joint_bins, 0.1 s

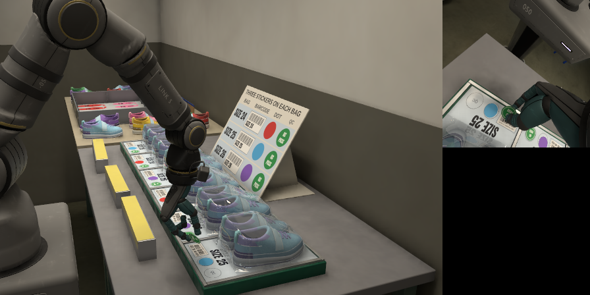R joints 14 27 29 119 -15 43 -144, 408 62 58, 51 -11 -85, -83 18 -52, 2, tips 13 28 104, 13 50 106, 5 37 63. Torso joints 583. Base. Camera 165 -724 505, 35 89 -30, 93 -36 1

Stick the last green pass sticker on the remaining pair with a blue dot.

134 135 126 120 128 135 119 8 128 128 128 128 128 128 128 128 128 128 128 128 128
